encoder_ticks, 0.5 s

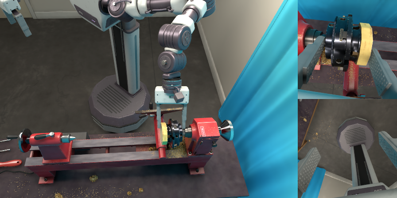R joints 141 2 -105 84 -84 52 168, 445 9 432, 0 0 -100, 0 -100 0, 104. L joints 44 120 -46 107 -57 -6 -54, 331 705 313, 45 44 -78, 62 -78 -9, 74. Torso joints 686. Camera 654 859 987, -44 -35 -83, -66 75 3
3648,2066,848,3000,1091,2635,3955,104,2551,3416,1527,3266,1396,1976,1438,74,686

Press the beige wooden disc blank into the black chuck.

3648,2068,851,3003,1091,2634,3957,104,2556,3420,1519,3272,1411,1968,1411,90,686
